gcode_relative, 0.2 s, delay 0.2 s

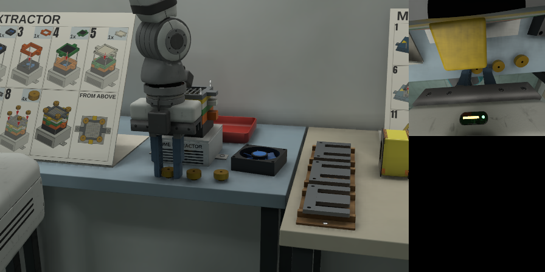R 303 -283 814, 0 0 -100, -21 -98 0, 24. Base. Camera -553 -398 1141, 95 6 -30, 6 -100 -1

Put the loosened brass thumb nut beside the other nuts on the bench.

G91 G1 X0.0 Y0.0 Z0.0 A0.0 B0.0 C0.0 S35.6
